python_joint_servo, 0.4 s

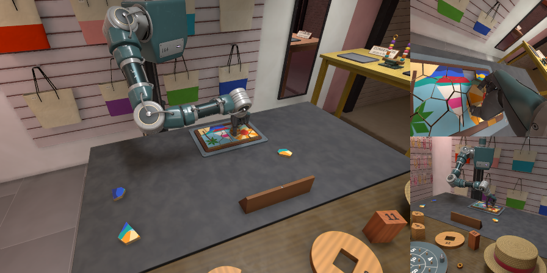R joints 40 20 -64 92 75 -75 -58, 395 90 35, -2 -2 -100, -41 91 -1, 26, tips 14 18 124, 16 73 125, 6 45 64, -10 42 57, -22 41 52. Torso joints 825. Base. Camera 806 -601 562, -53 62 -58, 77 64 -3
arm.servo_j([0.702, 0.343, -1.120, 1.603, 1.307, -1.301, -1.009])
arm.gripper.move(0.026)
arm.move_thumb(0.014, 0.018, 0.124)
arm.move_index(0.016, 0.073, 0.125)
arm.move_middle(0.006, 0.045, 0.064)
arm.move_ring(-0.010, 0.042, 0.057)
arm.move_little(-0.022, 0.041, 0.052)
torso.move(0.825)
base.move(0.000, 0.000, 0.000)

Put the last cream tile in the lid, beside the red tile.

arm.servo_j([0.742, 0.303, -1.191, 1.620, 1.177, -1.346, -0.886])
arm.gripper.move(0.011)
arm.move_thumb(0.016, 0.026, 0.123)
arm.move_index(0.016, 0.065, 0.124)
arm.move_middle(0.006, 0.044, 0.064)
arm.move_ring(-0.010, 0.042, 0.058)
arm.move_little(-0.021, 0.040, 0.052)
